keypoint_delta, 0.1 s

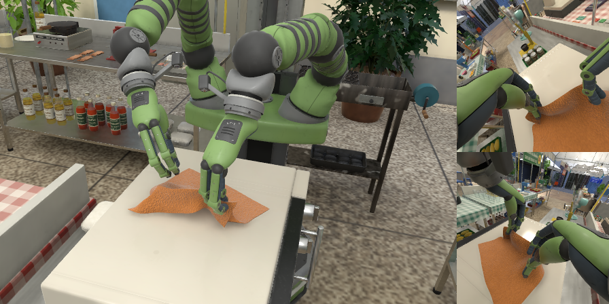R -89 385 638, 38 92 -12, -2 -12 -99, 30, tips 15 18 147, 23 64 144, 6 63 144. L 6 395 540, 3 100 7, 37 -8 92, 0, tips 14 -31 146, 25 -45 145, 6 -46 145. Camera 722, 2 48 87, 100 -5 0

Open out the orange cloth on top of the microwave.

R506508518536483496525487496t500500500i500500500m500500500 L500500500t501487499i496510495m500505497
